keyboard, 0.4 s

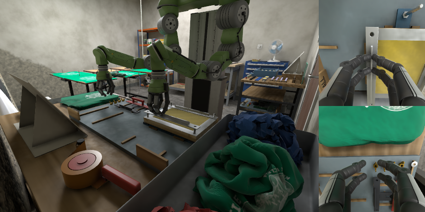R -350 261 989, 0 100 0, 65 0 76, 25, tips 18 -21 147, 18 21 147, -18 21 147, -18 -21 147. L -4 256 645, 1 100 -1, 66 0 75, 0, tips 18 6 146, 18 -8 146, -18 -7 145, -18 6 146. Base. Camera 356, 0 33 94, 100 1 0

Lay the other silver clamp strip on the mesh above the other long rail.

L> f8
